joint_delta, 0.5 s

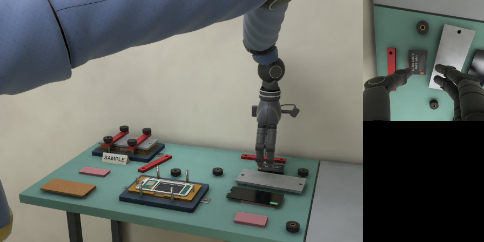R joints 104 14 -127 70 -62 24 -65, 944 -111 858, -1 1 -100, -85 -53 1, 52, tips 0 -38 177, 15 37 178, -15 36 178. Torso joints 667. Base. Camera -56 -875 1376, 62 72 -31, 75 -66 -2

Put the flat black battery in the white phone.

R471494521453480485458501t500500500i500500500m500500500 B500500500
